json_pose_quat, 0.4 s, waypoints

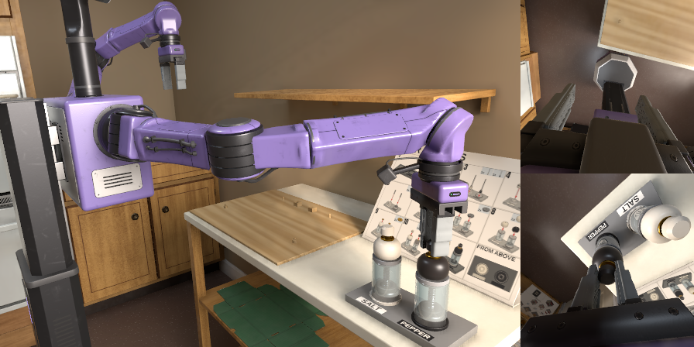R 413 -724 170, 0 0 -100, 50 87 0, 25. L 350 150 456, 0 0 -100, 0 -100 0, 94. Base. Camera -198 -1058 475, 57 79 -24, 80 -60 -5
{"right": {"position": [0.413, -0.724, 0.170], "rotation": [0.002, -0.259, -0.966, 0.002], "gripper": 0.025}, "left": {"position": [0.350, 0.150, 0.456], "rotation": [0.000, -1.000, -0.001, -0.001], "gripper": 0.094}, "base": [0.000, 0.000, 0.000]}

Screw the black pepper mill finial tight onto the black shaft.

{"right": {"position": [0.413, -0.724, 0.171], "rotation": [0.000, -0.684, -0.730, -0.003], "gripper": 0.019}, "left": {"position": [0.351, 0.150, 0.456]}}
